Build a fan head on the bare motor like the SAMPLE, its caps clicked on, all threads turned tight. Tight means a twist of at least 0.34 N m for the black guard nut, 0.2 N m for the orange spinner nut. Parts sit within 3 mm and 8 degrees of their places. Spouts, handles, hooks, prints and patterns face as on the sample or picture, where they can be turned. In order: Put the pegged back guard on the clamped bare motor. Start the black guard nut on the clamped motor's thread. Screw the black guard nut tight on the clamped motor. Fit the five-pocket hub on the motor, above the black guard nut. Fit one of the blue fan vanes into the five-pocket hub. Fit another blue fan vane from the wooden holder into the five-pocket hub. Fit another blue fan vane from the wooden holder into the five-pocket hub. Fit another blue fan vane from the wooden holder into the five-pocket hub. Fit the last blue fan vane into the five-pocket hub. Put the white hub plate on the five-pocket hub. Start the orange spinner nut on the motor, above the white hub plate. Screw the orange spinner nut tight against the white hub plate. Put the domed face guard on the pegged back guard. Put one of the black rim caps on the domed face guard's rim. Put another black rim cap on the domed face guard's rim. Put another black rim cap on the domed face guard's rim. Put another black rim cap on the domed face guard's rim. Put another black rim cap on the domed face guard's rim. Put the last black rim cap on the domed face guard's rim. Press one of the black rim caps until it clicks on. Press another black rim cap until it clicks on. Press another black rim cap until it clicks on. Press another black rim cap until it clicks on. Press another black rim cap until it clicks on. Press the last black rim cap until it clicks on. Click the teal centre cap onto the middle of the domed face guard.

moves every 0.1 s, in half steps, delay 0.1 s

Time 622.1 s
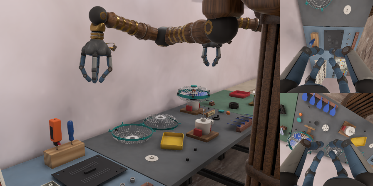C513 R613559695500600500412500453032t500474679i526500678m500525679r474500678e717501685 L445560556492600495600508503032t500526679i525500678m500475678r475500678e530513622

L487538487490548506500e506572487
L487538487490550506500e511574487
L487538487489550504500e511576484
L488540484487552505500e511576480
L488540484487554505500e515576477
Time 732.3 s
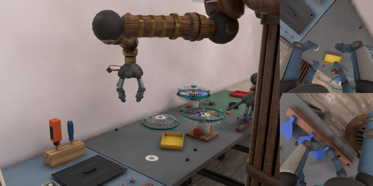C513 R680653686491599508433500426023t500479678i646500657m500521678r354500658e771536641 L485590590501600500424501566082t500551678i551500678m500449678r449500678e470500489

hold
Rt500502501m500498501
Rt500504501m500496501
Rt500505500m500495500
Rt500506500m500494500
Rt500506500m500494500
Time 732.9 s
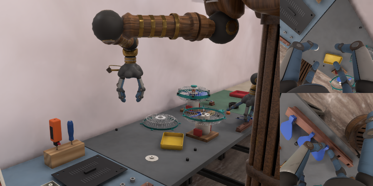C513 R680652686491599508433500426016t500482679i646500657m500518679r354500658e771536641 L485590590501600500424501566082t500551678i551500678m500449678r449500678e470500489

Rt500505500m500495500
Rt500502499m500498499
Rt500505496i498500502m500493495r501500501
Rt500509494i493500506m500487492r505500504
Rt500511494i493500506m500484491r508500507
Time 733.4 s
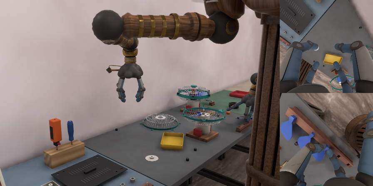C513 R680653686491599508433500426007t500487679i645500658m500514679r354500658e771536641 L485590590501600500424501566082t500551678i551500678m500449678r449500678e470500489

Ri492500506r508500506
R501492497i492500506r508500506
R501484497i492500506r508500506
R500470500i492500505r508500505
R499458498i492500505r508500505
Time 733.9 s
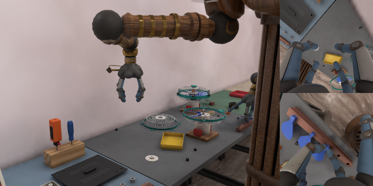C513 R680650686491599508433500426006t500487679i633500668m500513679r367500668e771534641 L485590590501600500424501566082t500551678i551500678m500449678r449500678e470500489

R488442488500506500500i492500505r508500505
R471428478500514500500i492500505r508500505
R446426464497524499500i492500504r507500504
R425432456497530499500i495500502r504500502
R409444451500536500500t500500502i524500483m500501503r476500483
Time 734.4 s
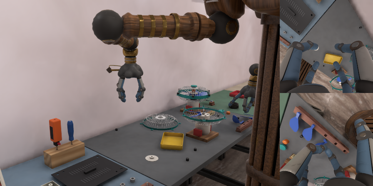C513 R673635681492599509426500433000t500492676i622500675m500507676r378500675e771530642 L485590590501600500424501566082t500551678i551500678m500449678r449500678e470500489

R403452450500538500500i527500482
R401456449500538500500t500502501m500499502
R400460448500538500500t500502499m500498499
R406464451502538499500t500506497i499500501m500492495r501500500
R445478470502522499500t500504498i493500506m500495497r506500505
